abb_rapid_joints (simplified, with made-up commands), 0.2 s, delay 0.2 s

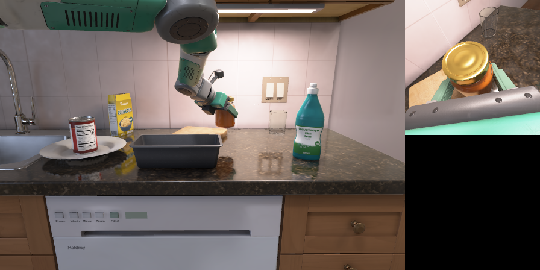R joints 73 95 -114 84 31 -44 -89, 598 -444 112, 63 -56 -54, -66 -75 0, 70. Torso joints 270. Camera -301 -361 256, 97 0 -25, 0 -100 0
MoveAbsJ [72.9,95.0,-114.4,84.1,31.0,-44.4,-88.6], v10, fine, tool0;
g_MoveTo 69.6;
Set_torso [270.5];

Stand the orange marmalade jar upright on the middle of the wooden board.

MoveAbsJ [70.7,95.6,-113.9,90.9,28.3,-41.6,-89.3], v300, fine, tool0;
g_MoveTo 59.6;
Set_torso [268.1];
